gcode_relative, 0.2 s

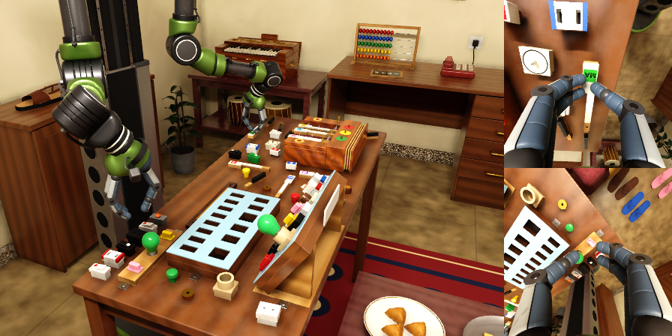R 443 -398 1020, 0 0 -100, -42 -91 0, 24, tips 0 -21 145, 12 20 147, -12 20 147. L 159 432 864, 0 0 -100, -98 -19 0, 6, tips 0 12 145, 12 -11 146, -12 -11 147. Base. Camera 1099 -889 1511, -52 72 -45, 81 58 0

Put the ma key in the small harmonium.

T1 G91 G1 X0.0 Y0.0 Z0.0 A0.0 B0.0 C0.0 S24.4
T2 G91 G1 X12.9 Y5.0 Z33.7 A0.0 B0.0 C-6.6 S0.0
